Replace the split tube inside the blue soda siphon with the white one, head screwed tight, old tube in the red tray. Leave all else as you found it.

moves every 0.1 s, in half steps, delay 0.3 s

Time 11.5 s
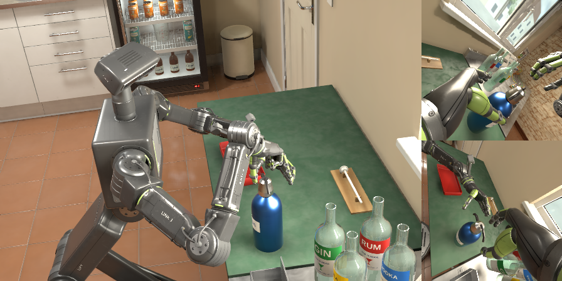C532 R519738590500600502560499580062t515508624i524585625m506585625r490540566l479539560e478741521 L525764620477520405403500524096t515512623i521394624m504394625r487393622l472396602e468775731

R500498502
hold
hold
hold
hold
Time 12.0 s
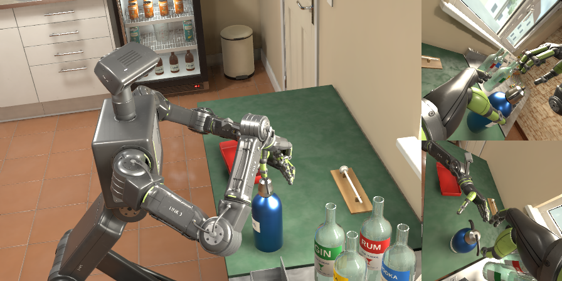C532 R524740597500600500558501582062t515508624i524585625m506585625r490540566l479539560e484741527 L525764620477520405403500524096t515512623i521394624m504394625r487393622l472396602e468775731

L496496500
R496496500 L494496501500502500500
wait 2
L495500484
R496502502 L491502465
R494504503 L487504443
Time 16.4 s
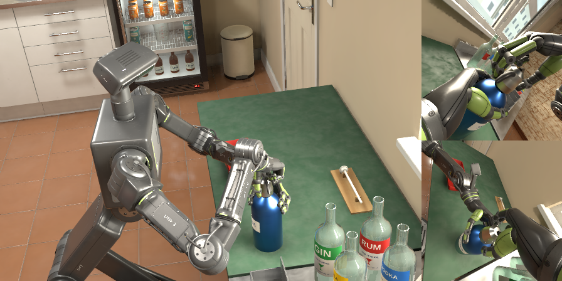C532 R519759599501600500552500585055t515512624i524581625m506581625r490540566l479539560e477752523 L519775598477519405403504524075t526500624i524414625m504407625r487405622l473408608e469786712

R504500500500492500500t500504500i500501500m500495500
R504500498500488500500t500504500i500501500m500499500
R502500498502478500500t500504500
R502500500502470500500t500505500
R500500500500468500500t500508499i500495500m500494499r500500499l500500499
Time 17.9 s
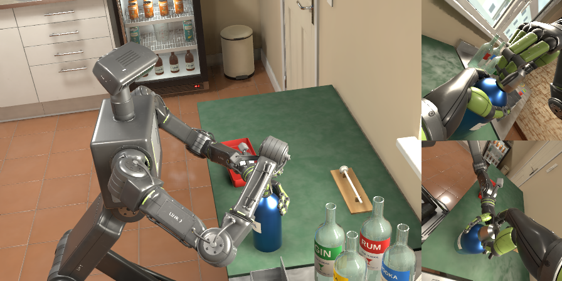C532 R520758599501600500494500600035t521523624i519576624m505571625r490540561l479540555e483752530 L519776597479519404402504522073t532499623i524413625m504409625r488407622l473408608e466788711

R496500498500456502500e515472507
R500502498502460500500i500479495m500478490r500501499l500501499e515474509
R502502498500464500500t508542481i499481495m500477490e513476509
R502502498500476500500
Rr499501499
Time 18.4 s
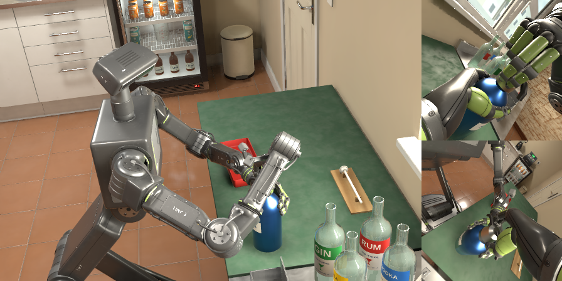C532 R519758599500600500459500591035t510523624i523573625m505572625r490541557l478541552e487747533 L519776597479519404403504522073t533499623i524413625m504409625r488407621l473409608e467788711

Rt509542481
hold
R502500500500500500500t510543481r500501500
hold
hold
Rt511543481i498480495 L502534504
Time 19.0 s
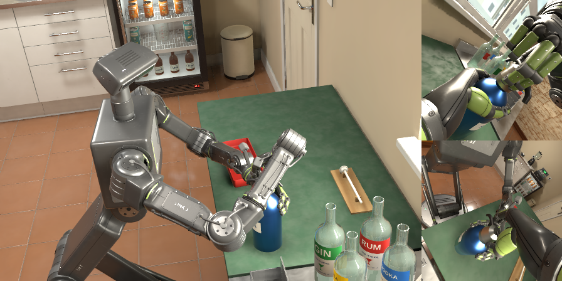C532 R519758600501600501444500583035t510523624i523573625m506572625r490542556l478542551e489744535 L519776597478519404403504523073t533499623i524413625m504409625r488407621l473409608e467787711

R502500500
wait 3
Rt511542482i499481495
Rt505521494i499491498m499489496 L502536504
Rt500499500i500501500m500500501
Rt500498500i500502500m500502500
Rt500496500i500504500m500504500
Rt502487499i500512500m500511499r500499502l500499501
R504500500502504502500t503475499i500527500m500524499r500497504l501497503
R512496505509522507500t503470499i501530498m500529500r500498506l501498505
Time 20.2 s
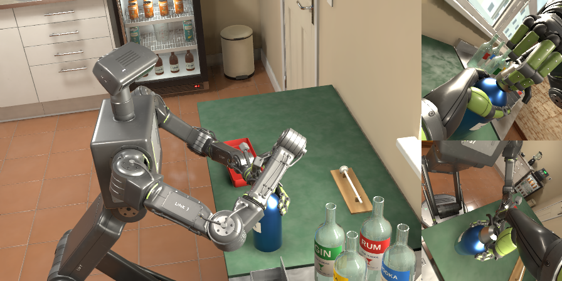C532 R519758600501600501444500583039t511520624i523575625m506574626r490543556l478542551e489744535 L519776597478519404403504523073t533499623i524413625m504409625r488407621l473408608e468787712

R525492512517540511500t502480500i501517499r500499503
R534490521525548510500t501491499m500509500r500500502l500500502
R537488531527550510500r500500502l500500502
R532488545527550508500
R523488556524552504500r500500502
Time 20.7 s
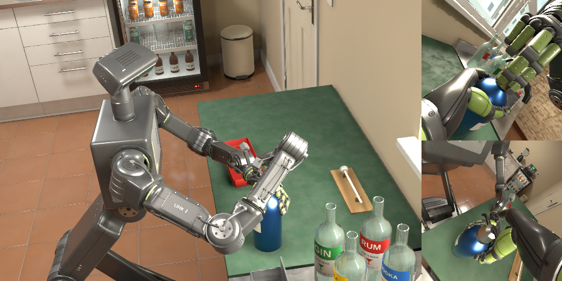C532 R521757601497600508458492590096t515489623i523607624m506605626r490540562l479539556e488745533 L519776597477519404403504524073t533499623i524413625m504409625r488407621l473408608e468787712

R503492562516552501500r500500502l501500502
R481496560506550497500t501504502r500500502
R460498544500550498500r500500502
R448498523500550500500t506505502
R445498493502550500500t512501501e460480451
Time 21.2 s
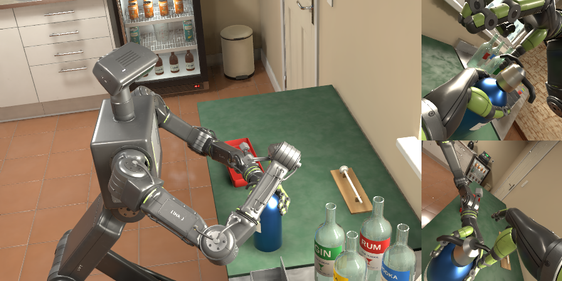C532 R528754614501595530505470595096t513484621i524606624m506606625r490540564l478539558e483751530 L519776597477519404403504524073t533499623i524413625m504409625r488407621l473409608e468787712

R455498464500552500500t511497500e451480444
R473498440500552500500
R498500428500552500500t504494499
R526500425498552500500t501493498
R548498430498548502500t498493498
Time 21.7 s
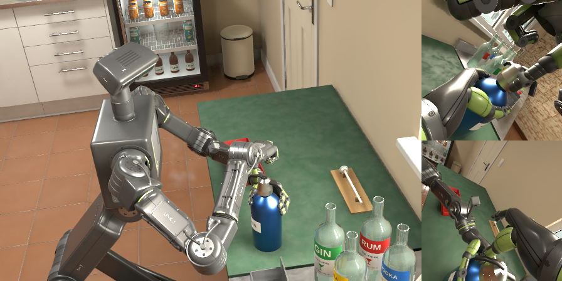C532 R517753616516595527547469582096t516493625i524606624m506606625r490540566l479539559e474748520 L519776597477519404403504524073t533499623i524413625m504409625r488407621l473408608e468787712

R564498448500532500500t495494498
R574500471500516500500t493496498
R574500502t492498499
R569500526498500500500t492502500
R550500548t494505501
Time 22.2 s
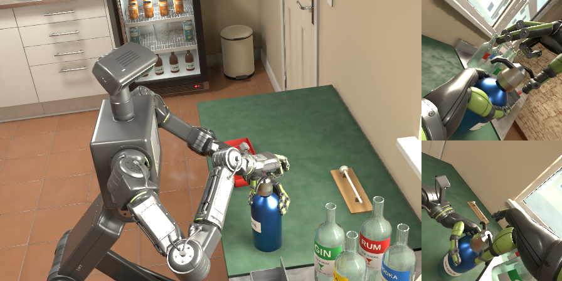C532 R524753598526595519577468555096t522486623i524606624m506606625r490540566l479539559e465745512 L519776597477519404403504524073t533499623i524413625m504409625r488407621l473408608e468786712

R532500563t495507502
R504500570t498509503
R480500568t501509504
R457500554t504507503
R441500537t507505502
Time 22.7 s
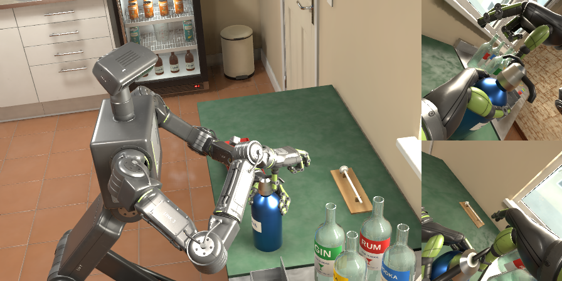C532 R539752606526595517579469553096t511482620i524606624m506606625r490540566l479539559e478748523 L519776597477519404403504524073t533498623i524413625m504409625r488407621l473408608e468786712

R433500510t508501501
R431500486t508498500e477492470 L502536502
R444500461t506496499
R465500443t504494498
R492500432t501492497
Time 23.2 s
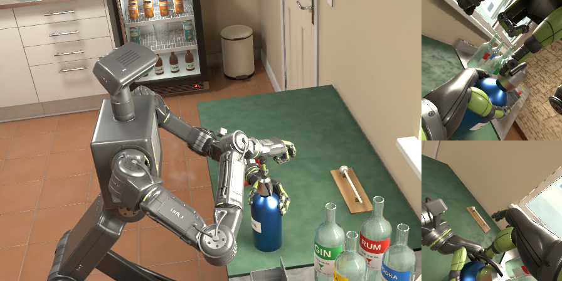C532 R528752616526595517579469553096t512494624i524606624m506606625r490540566l479539559e482749528 L519776597477519404403504524073t533499623i524413625m504409625r488407621l473408608e468787712

R516500432t499491496
R541500444t497492497
R561500461
R571500484t495497499
R573500508t493500499
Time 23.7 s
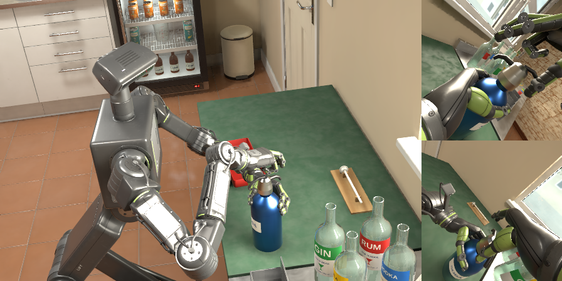C532 R520752602526595517579469553096t521490623i524606624m506606625r490540566l479539559e469746514 L519776597477519404403504524073t533498623i524413625m504409625r488407621l473408608e468787712

R563500535t492502500
R549500554t492503501
R524500566t494504501
R500500570
R473500563t502503502
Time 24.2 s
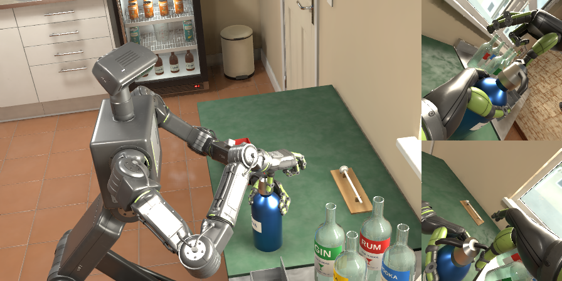C532 R536751600526595517579469553096t516480619i524606624m506606625r490540566l479539559e473747518 L519776597478519404403504524072t534498623i524412625m504409625r488407621l473408608e468786712

R452500550t506501502
R436502528t510497501
R432502502t510496499
R439500473t509496499
R454498452t507497499e455486448
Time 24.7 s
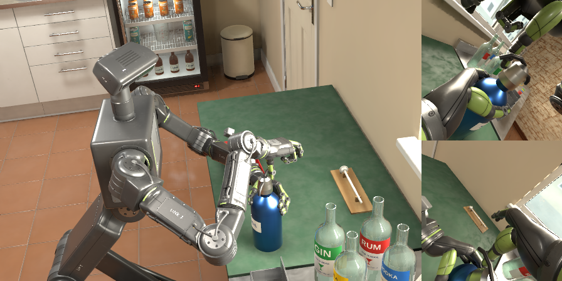C532 R533751616526595517578469553096t506488621i524606624m506606625r490540566l479539559e483749529 L519776597477519404403504524073t533498623i524413625m504409625r488407621l473408608e468787712

R476498438
R498500432
R523500440t498497498
R540500452t495497499
R547500468t494498499
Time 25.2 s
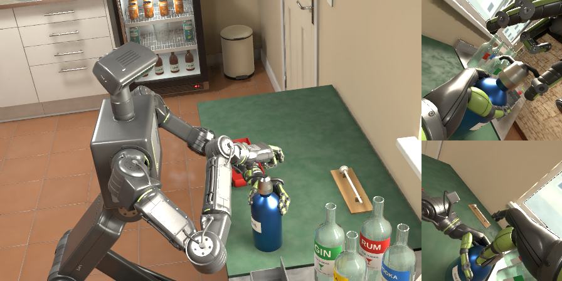C532 R519751608526595517579468553096t520487622i524606624m506606625r490540566l479539559e474747519 L519776597477519404403504524072t533498623i524413625m504409625r488407621l473408608e468787712

R544500480t493500500
R535500491t493500499
R528500498t492501500
R518500500t493502500
Rt494502500
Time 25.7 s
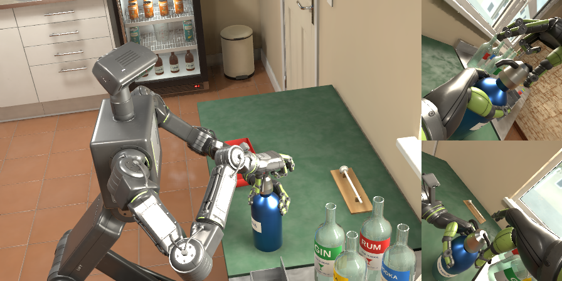C532 R527751597526595517579469553096t519483621i524606624m506606625r490540566l479539559e466745513 L519776597477519404403504524072t534498623i524412625m504409625r488407621l473408608e468786712

hold
hold
R500504500496498504500t500506504i500484502m500488500
R494506503493498509500t501507504i500484501
R491508507491498513500i500487500m500489500
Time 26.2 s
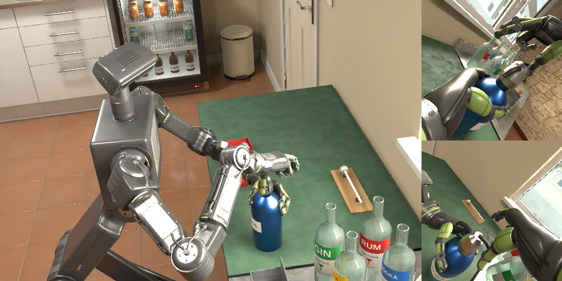C532 R529751597526595517579469553096t514482619i524606624m506606625r490540566l479539559e467746513 L519776597477519404403504524072t534498623i524412625m504409625r488407621l473408608e468786712

R487508509491496515500i500491500m500488500
R485510511489496515500t501499500i500495500m500489500
R485510511487496517500i500495500m500495500
R487510513489496517500t500505502i500501500
R489510513489498515500t500518503i500495500m500496499r500500499l500500499
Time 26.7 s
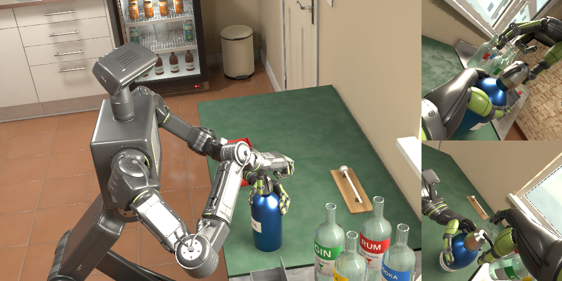C532 R526753597518598512580479556085t515489623i524588625m506591626r490540566l479539559e471744515 L519776597477519404403504524072t533498623i524413625m504409625r488407621l473408608e468786712

R491506513491498513500t500503501i500499500m500498500r500499500l500500501
R493504511493498511500t500509500r500500501l500500501
R496504504495498506500t500506499r500500501
R496502500
R498500496t500507499l500500499
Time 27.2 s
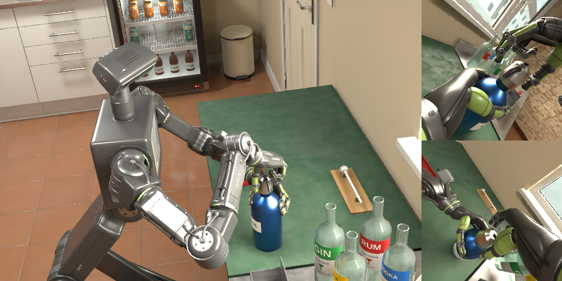C532 R521755600503600502580496559068t515500626i524582626m506583625r490540566l479539559e478743521 L519776597477519404403504524072t533498623i524413625m504409625r488407621l473408608e468786712

R498500496t500508500i500494500m500494499r500500499
R498502496t501526498i499485499m500485497r500500497l501500497
R500500496t500504500i500499500m500499500r500500499l501500500
R500500498t500495500i500507500m500506501r500500501l500500501
R502500500t499490499i501510500m500510501
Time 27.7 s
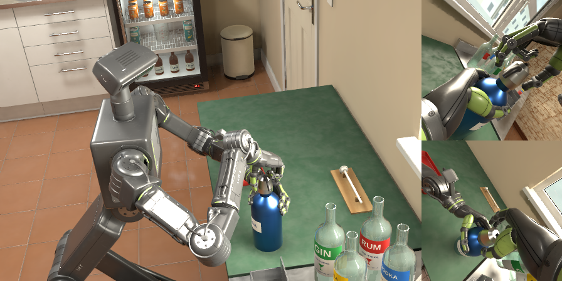C532 R519756600501600500580500560058t515509625i524582625m506582625r490540566l479539560e478742521 L519776597477519404403504524072t533498623i524413625m504409625r488407621l473408608e468786712

Rm500504500
Rt500498500i500501500
hold
hold
hold
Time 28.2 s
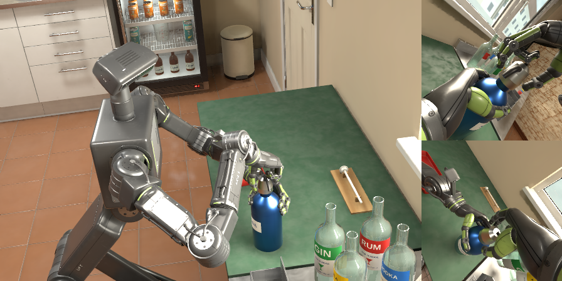C532 R519756600501600500580500560058t515510624i524584625m506584625r490540566l478539560e478742521 L519776597477519405403504524072t534498623i524413625m504409625r488407621l473408608e468786712

hold
R504502500
R506502499
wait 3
R502502500t500503500i500499500m500499500
R500502500502500502500t500510500i500495500m500495500r500500498l501500498
Rt500505500r500501500l501500500
Rt500504500i500495500m500495500r500500501
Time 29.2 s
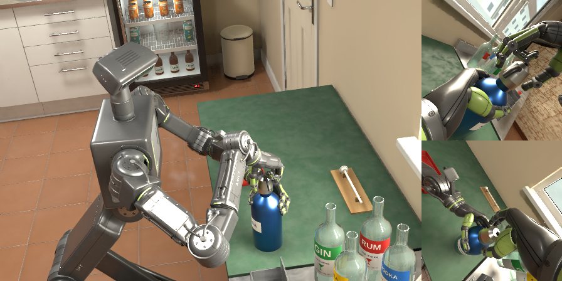C532 R519756600501600500580500560058t515510625i524583625m506583625r490540566l478539560e478742521 L519776597477519405403504524072t533498623i524413625m504409625r488407621l473408608e468786712

Rt500503500i500495500m500495500r500500501l500500501
Ri500495500m500495500
Rt500504500i500495500m500495500
Rt500500499i500495500m500495500
Rt500502500i500499500m500499500
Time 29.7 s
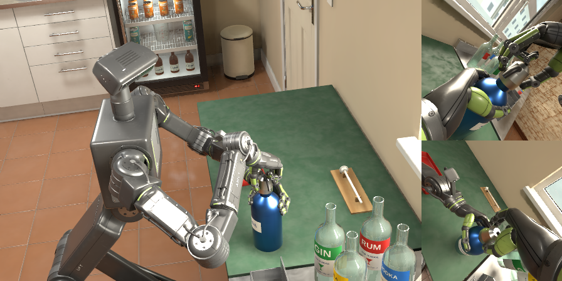C532 R519756600500600501580500560043t515518625i524576625m506576625r490540566l479539560e477742520 L519776597477519405403504524072t533498623i524413625m504409625r488407621l473408608e468786712

Rt501512498i499495499m500495499r500500498l500500498
Rt502523495i499491498m500491497r500500497
R502500500500498500500t502527493i499488497m500488496r500500497l501500497
R504498500500480500500t502525493i499488497r500500497
R504494502500460500500t501526493i499486497m499487496r500500497l501501497
R502492502500450500500r500500497
R502492500500448500500r500500497l500500498
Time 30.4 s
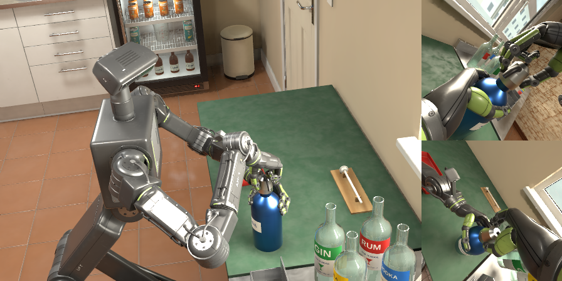C532 R519756600500600500578500562037t516521624i524573625m506573625r490540563l479539557e477742520 L519776597477519405403504524072t533498623i524413625m504409625r488407621l473408608e468786712

R504494500500448500500i498487497m500487496r500500497l500500498
R504494500500448502500
R502496500500448502500r500501497l500501498
R502498500502448500500
R502498500502450500500
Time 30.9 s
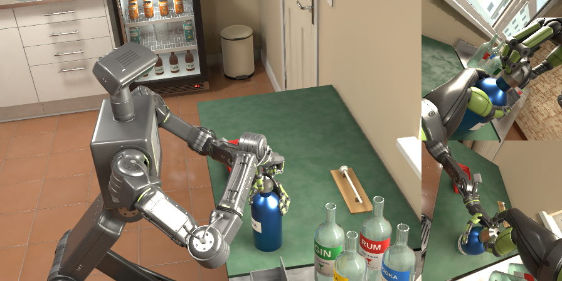C532 R519754600500600500541500591037t515521624i524572625m506573625r490540559l479540554e478743521 L519776597477519405403504524072t534498623i524413625m504409625r488407621l473408608e468786712

R504498500500454500500t503526493r499501499l500501499
R504496502500470500500
hold
Rr500502499
hold
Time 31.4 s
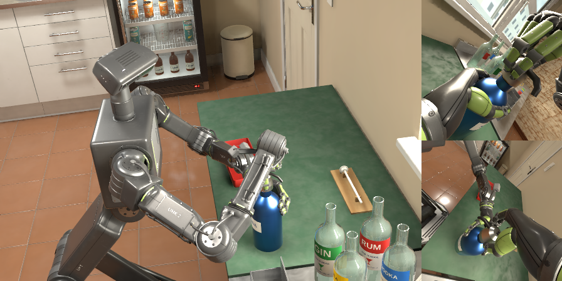C532 R519754600500600500497500600037t515521624i524572625m506573625r490541557l478541551e482744526 L519776597477519405403504524072t534498623i524413625m504409625r488407621l473408608e468786712

L500534502
R502498500 L500518502
R502494500 L500502502
R502486500 L500490502
R498480502 L500482502t493463497i498521499m501509500r501505500l501505502
R496474502 L498482502t499487501i500507500m501503500r501502500l502502501
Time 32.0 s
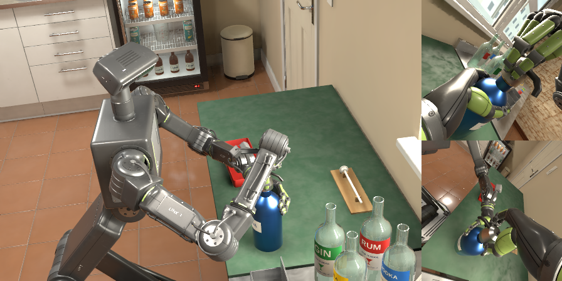C532 R519754600500600500495500600037t515521624i524572625m506573625r490543556l478541551e483744527 L519776597477520405403503524073t531498623i524413625m504408625r487407621l472408608e468786712

R496468502 L496482502t504501500i502499500m501499500r501499500l502500500
R496464502 L496488502t504505499i501494499m500496499r500497500l502498499
R496462502 L496488502t503508499i501491500m500494500r500495500l501496498
R498462502 L496488502t494516499i500484500m500486500r500491500l501489494
R498466502 L496484502t489512499i499487500l501489494
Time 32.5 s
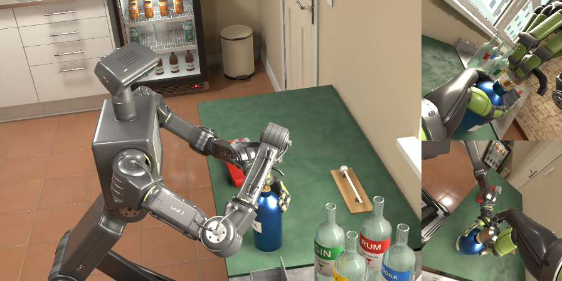C532 R520748600499600500495500600037t515521624i524572625m506573625r490543556l478541551e485742528 L520772598477521405403500524071t530497624i523415625m504408626r487406621l471407608e469786712

R498474500 L496480504t487507500i498492500r500493500l501490494
R498482500 L499478506t491501500i498496499r500496500l499494497
L501476510t495500500l499497498
L503474514t497499500
L504474524
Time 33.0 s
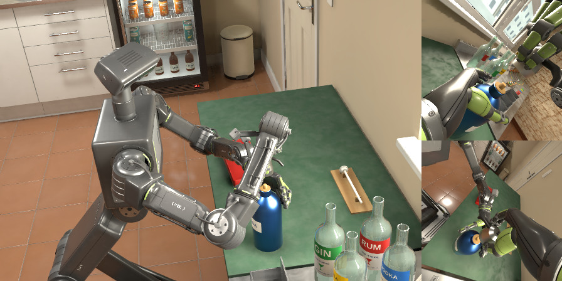C532 R519739600500600500496500600037t515521624i524572625m506573625r490543556l478541551e487737530 L519769598476520405403500524096t520513623i522396625m504394626r487395622l473397603e470785712

L505474536l500501501
L508476545l500500501
L510480547
L507484538
L504488524
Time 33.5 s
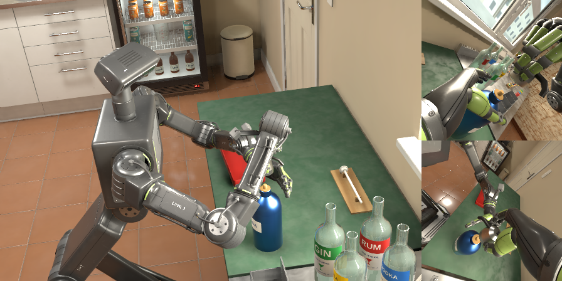C532 R519739600499600500496500600037t515521624i524572625m506573625r490543556l478541551e487737530 L521762604477520405403500524096t515512623i521395624m504394626r487393622l472395602e472782716

L501494512
hold
hold
hold
hold
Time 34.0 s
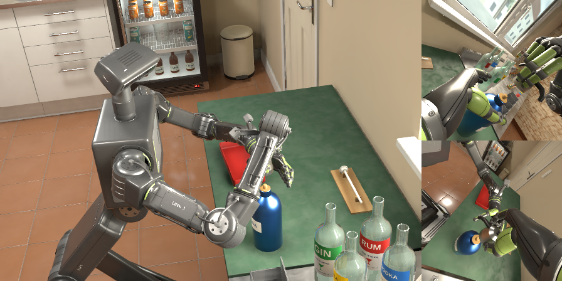C532 R519739600499600500495500600037t515521624i524572625m506573625r490543556l478541551e487737530 L523759611476520405403500524096t515512623i521394624m504394626r487393622l472397603e472777723

R496496502
R492494503
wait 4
Lm500501500
Li498500500m500514500r500506501l500499500
Li496500500m500540489r500533498l501516506
Li495500500m501556466r502561474l505548500
Li496500500m502545453r503555453l507562474
